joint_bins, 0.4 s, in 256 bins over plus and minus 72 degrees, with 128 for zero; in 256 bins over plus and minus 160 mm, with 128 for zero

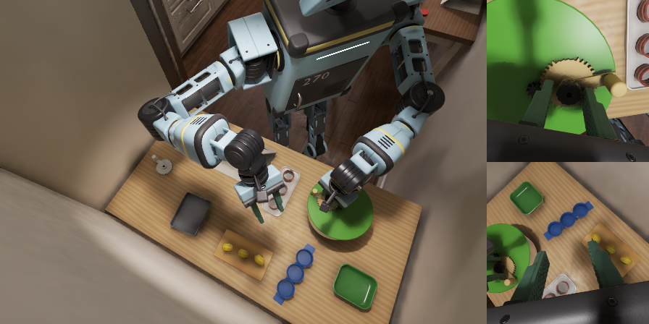R joints 89 76 -59 119 -101 80 33, 466 -370 348, 55 9 -83, 16 -99 -1, 50. L joints 94 -14 -92 58 85 -86 0, 451 -140 155, -1 0 -100, -95 -30 1, 37. Torso joints 504. Base. Camera 617 -449 1047, -41 8 -91, 34 94 -7

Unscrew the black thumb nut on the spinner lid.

128 128 128 128 128 128 128 115 129 128 126 129 130 130 47 85 128 128 128 128
